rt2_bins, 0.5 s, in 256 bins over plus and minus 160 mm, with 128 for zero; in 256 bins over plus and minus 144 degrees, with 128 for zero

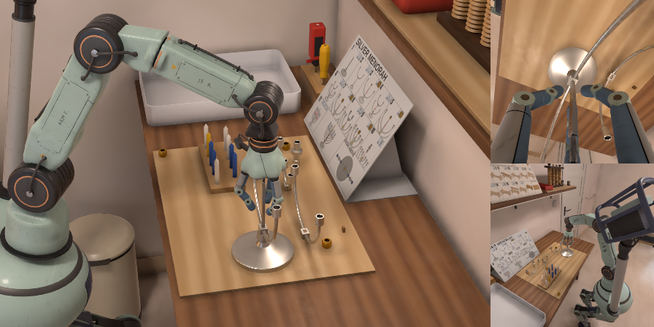R 430 -192 147, 0 0 -100, 99 -14 0, 32, tips 0 -24 147, 21 12 146, -21 12 147. Base. Camera 26 -1601 1201, 21 81 -54, 97 -25 0

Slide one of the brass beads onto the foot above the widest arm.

0 125 136 215 128 128 128 185 128 127 128 129 129 128 127 129 128 128 128 128
